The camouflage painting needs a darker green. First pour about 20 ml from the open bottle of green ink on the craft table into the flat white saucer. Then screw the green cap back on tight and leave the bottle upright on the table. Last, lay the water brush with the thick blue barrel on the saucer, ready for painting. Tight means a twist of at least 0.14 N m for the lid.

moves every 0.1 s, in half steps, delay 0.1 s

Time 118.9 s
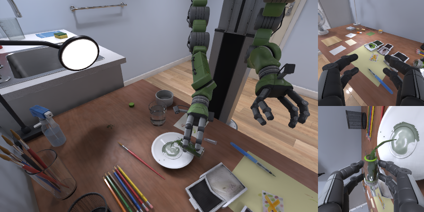C539 R525600322471536412514593534028t518478646i518523646m482524646r482477646e550557452 L587577329486541410401499515062t518539646i518461646m482461646r482539647e629574452

hold
R501496502497500499500
R502498504497500499500
R500496504498500496500
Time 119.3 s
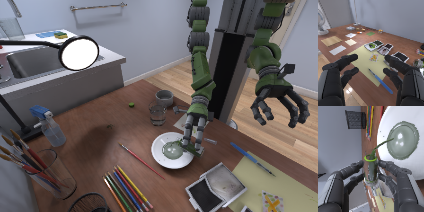C539 R525600322471536411516593532028t518478646i518523646m482524646r482477646e550557452 L587577329486541410401499515062t518539646i518461646m482461646r482539647e629574452

R499496503498500496500
hold
R500498504499500498500
R500496504498500496500
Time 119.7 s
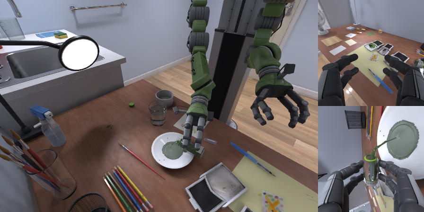C539 R525600322472535411517593532028t518478646i518523646m482524646r482477646e550557452 L587577329486541410401499515062t518539646i518461646m482461646r482539647e629574452

R499498503496500497500
R499498503
R499496503499500498500
R499494503498500496500
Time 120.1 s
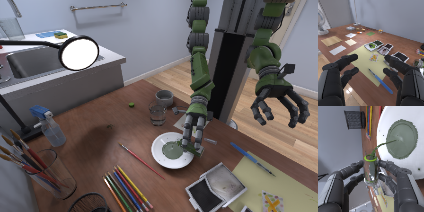C539 R525600322473535410519593530028t518478646i518523646m482524646r482477646e550558453 L587577329486541410401499515062t518539646i518461646m482461646r482539647e629574452

hold
R500498504497500499500
R500498504496500497500
hold
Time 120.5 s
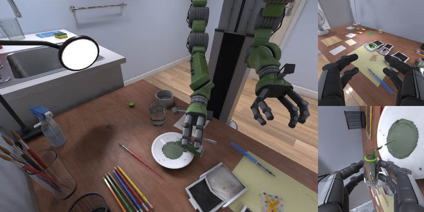C539 R524599322473534410521593529028t518478646i518523646m482524646r482477646e550558453 L587577329486541410401499515062t518539646i518461646m482461646r482539647e629574452

R499496503499500498500
R501496502499500498500
hold
R502498504501498502500
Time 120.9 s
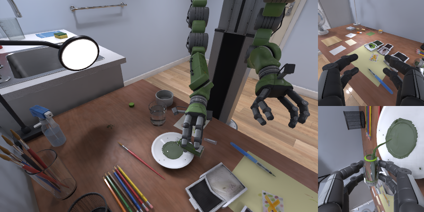C539 R524599322474534410522593528028t518478646i518523646m482524646r482477646e549558453 L587577329486541410401499515062t518539646i518461646m482461646r482539647e629574452

R502496504504500509500
R501498502511500519500
R503498501517500525500
R503500501520500528500
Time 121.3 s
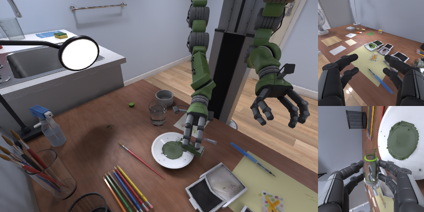C539 R525599322472535411516593532028t518478646i518523646m482524646r482477646e550558452 L587577329486541410401499515062t518539646i518461646m482461646r482539647e629574452

R501496502521500530500
R501496502521500530500
R498494505519500531500
R493488517520500532500
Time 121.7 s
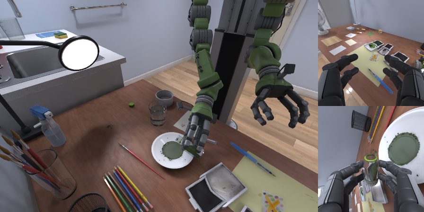C539 R524600322462542417493588548028t518478646i518523646m482524646r482477646e552553449 L587577329486541410401499515062t518539646i518461646m482461646r482539647e629574452

R485482528520498532500
R476476543518494531500
R470470552516492532500
R466468559517492534500
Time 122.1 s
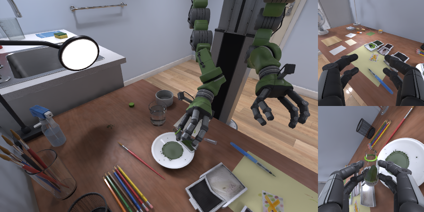C539 R520596329455543422472576559028t518478646i518523646m482524646r482477646e553555452 L588577329486541410401499515062t518539646i518461646m482461646r482539647e629574452

R465464557515492535500
R465466557515492535500
R465466557517492534500
R465466557517492534500
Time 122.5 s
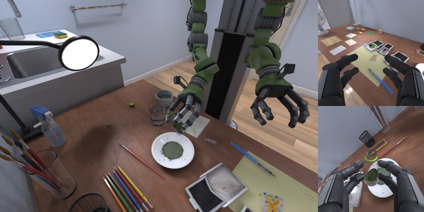C539 R513589341449540424450558564028t518478646i518523646m482524646r482477646e552561464 L587577329486541410401499515062t518539646i518461646m482461646r482539647e629574452

R465466557515492535500
R465468557515492535500
R467466556516492532500
R465466557516492532500
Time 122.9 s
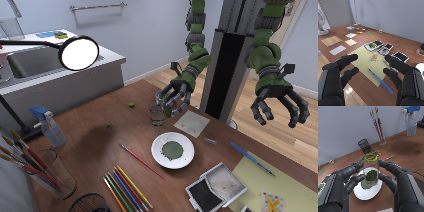C539 R507583351445537425436539566028t518478646i518523646m482524646r482477646e551564475 L587577329486541410401499515062t518539646i518461646m482461646r482539647e629574451

R465468557517492534500
R466470554515492535500
R469470551513492531500
R477476540511494523500
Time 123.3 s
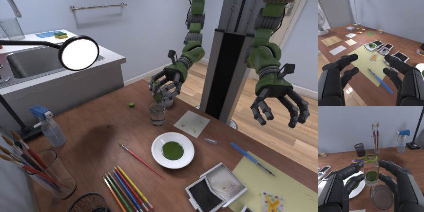C539 R498575364441531425424510564028t518478646i518523646m482524646r482477646e551566485 L587577329486541410401499515062t518539646i518461646m482461646r482539647e629574451

R484484526507498514500
R493492512
hold
hold
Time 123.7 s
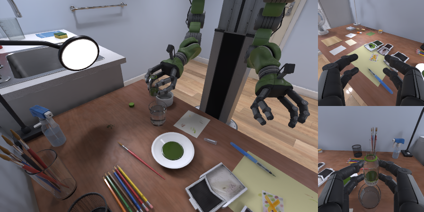C539 R495572369440529426422500563028t518478646i518523646m482524646r482477646e551566490 L587577329486541410401499515062t518539646i518461646m482461646r482539647e629574451

hold
hold
hold
R496502511501502502500
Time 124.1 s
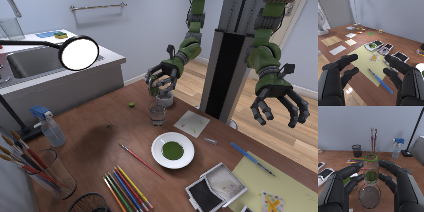C539 R495572369440529426422500563028t518478646i518523646m482524646r482477646e551566490 L587577329486541410401499515062t518539646i518461646m482461646r482539647e629574451

R492508524501504502500
R483516542500508500500
R475522559498512501500
R470530575498516501500
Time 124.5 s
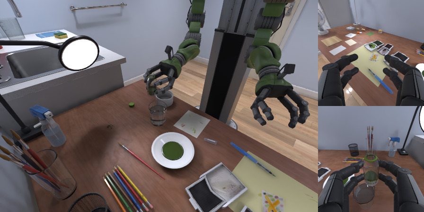C539 R492575375436529428425500566028t518478646i518523646m482524646r482477646e551567493 L587577329486541410401499515062t518539646i518461646m482461646r482539647e629574451

R464534586500518500500
R462536590500518500500
R463536589500520500500
R462536587500520500500
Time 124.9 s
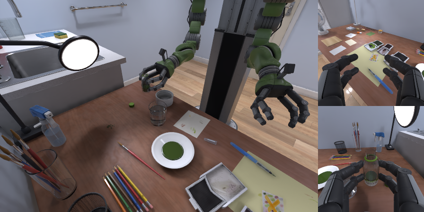C539 R485583393428529437434500575028t518478646i518523646m482524646r482477646e553570504 L587577329486541410401499515062t518539646i518461646m482461646r482539647e629574451

R461536588498520501500
R462536590499520503500
R463536589501520502500
R464534586500520500500
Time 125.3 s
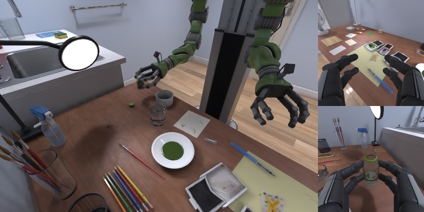C539 R476591412420528447445500584028t518478646i518523646m482524646r482477646e557573515 L587577329486541410401499515062t518539646i518461646m482461646r482539647e629574451

R465534584500518500500
R467534578501516502500
R470532570501512502500
R476534556500510500500
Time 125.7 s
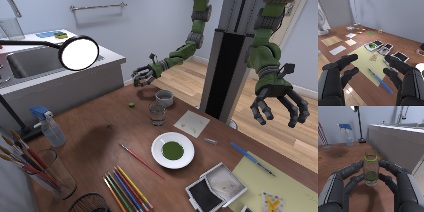C539 R469597428415528456454500589028t518478646i518523646m482524646r482477646e561574522 L587577329486541410401499515062t518539646i518461646m482461646r482539647e629574451

R483532542498508501500
R490530525
R495526512
R498516505 L493502508500502500500
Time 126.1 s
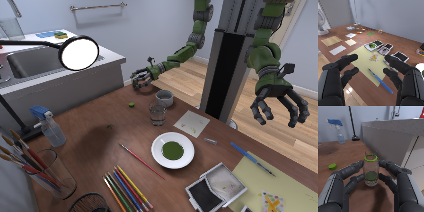C539 R465605437412528461459500591028t518478646i518523646m482524646r482477646e564575524 L587577329486541410401499515062t518539646i518461646m482461646r482539647e629574451

R502508504t500514496i500481494m500481494r500519494 L481506516500506500500
R501502502t500505498i500493498m500493498r500507498 L463510529498510501500
Rt500499500i500501500m500501500r500499500 L448514543496516502500
Rt500499500i500501500m500501500r500499500 L432520553496522502500e524514517
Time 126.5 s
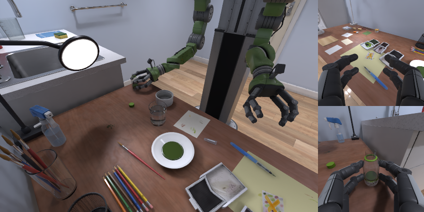C539 R465607438412528461459500591030t519478646i518523646m482525647r482476646e564576524 L581579333481540410402499520062t518539646i518461646m482461646r482539647e631574453

Rt500498500i500501500m500501500r500498500e499494498 L424524559497524504500e524516513
Rt500498500i500502500m500502500r500498500 L420524564497526504500e527508509
Rt500494500i500505500m500505500r500495500 L420522564497526504500e527498505
R505496502502500499500t500491500i500509500m500508500r500492500 L420524564499526503500e524502499
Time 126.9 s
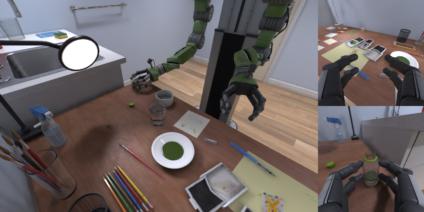C539 R465607438412528461459500591035t519475647i518526647m482527647r482473646e564575524 L565584346465537414407498537062t518539646i518461646m482461646r482539647e636576456

R511490504i500507500m500506500 L421520565497528504500e520502495
R520484508503500496500 L422512569497528504500
R526474512503500496500i500502500 L425508574497528504500
R528464511506498495500 L426504576497528504500
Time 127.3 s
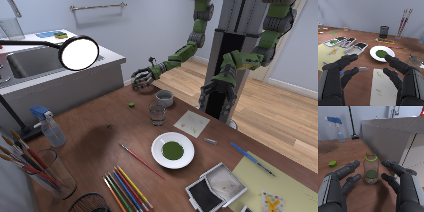C539 R468605439413530461459499591050t519466647i518533647m482533647r482466646e564574526 L547587361449535421416498553062t518539646i518461646m482461646r482539647e641577455

R525458506511498490500 L426500576497528504500
R516448497515496486500 L428500575499528503500
R508442485520494481500 L429502577498528501500
R499438476525494479500e477478462 L430500581496528502500
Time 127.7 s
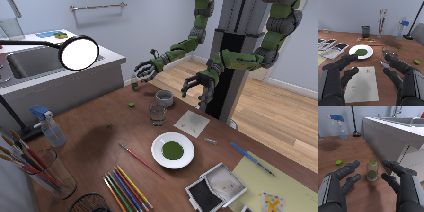C539 R472595439417540462457494590051t519466647i518534647m482533647r482466646e565568529 L531588377434533432428497569062t518539646i518461646m482461646r482539647e642577451

R497438470526492476500t500503500i500497500m500497500r500503500 L434500583497526504500
R495446467527490473500t500505500i500495500m500495500r500505500 L437500584497526504500
R494462465527488473500t500505500m500495500 L439500585497528504500
R492478461524486473500t500502500r500502500 L441502584499526503500
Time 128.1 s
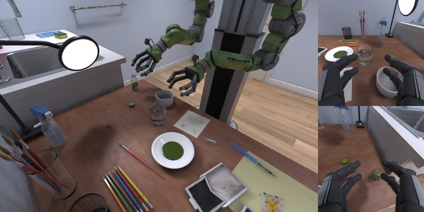C539 R472584433428561467449486585045t519470647i518531647m482531647r482469646e559562518 L517588395422529445442498581062t518539646i518461646m482461646r482539647e641579447

R491492460522486472500t500507499i500489498m500489498r500510498e449482427 L443504583499524503500e488502490
R491502458522486472500t500502499i500497499m500497499r500503499e445482424 L445508578499524503500e474504488
R492506457522484472500t500500501i500501500m500501500r500500501e444476427 L448514572498522501500
R492506457522484472500t500497501r500497501e442474426 L455520567498518501500e483504497
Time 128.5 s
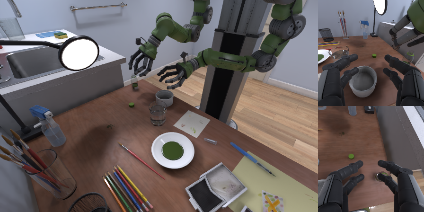C539 R470584424446579473438484577034t519474646i518524645m482524646r482475645e548557503 L504590412413528458456498590062t518539646i518461646m482461646r482539647e636579444

R492506457522484472500i500503501e441466424 L461524561499516503500e473506495
R492506457523484473500 L463526560499516503500e472508498
R491506458523486473500 L463528560498516501500e470508499
R490508456520486472500 L463528560498514501500e469506500
